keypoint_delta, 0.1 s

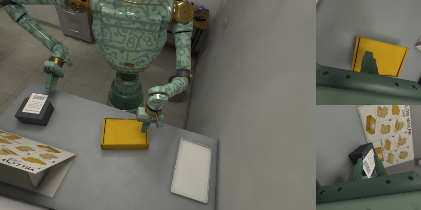R -405 782 569, -4 40 -92, -17 -91 -38, 30. L 79 758 367, -15 95 -28, -98 -17 -8, 0. Base. Camera 901, 16 82 56, 98 -19 0

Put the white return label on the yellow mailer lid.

R461525528493465481505468496 L500500500 B500500500
